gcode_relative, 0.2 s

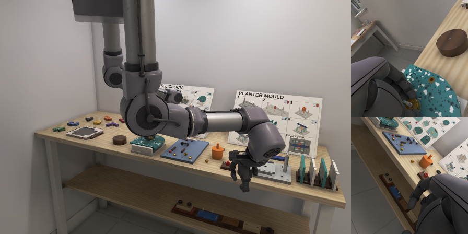R 359 -156 85, -1 2 -100, 30 95 2, 20, tips 15 22 108, 23 71 110, 5 43 74, -11 40 66, -27 38 59. L 222 405 57, 0 0 -100, 95 30 0, 15, tips 15 -33 124, 22 -63 125, 5 -63 125, -12 -43 56, -28 -40 51. Base. Camera -83 -730 511, 34 89 -28, 94 -35 2

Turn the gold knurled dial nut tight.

T1 G91 G1 X0.0 Y0.0 Z0.0 A0.0 B0.0 C0.0 S20.3
T2 G91 G1 X0.0 Y0.0 Z0.0 A0.0 B0.0 C0.0 S0.1
T2 M100 (thumb) -3.2 27.9 12.9
T2 M100 (index) 1.0 -12.3 4.5
T2 M100 (middle) 0.0 -12.8 6.3
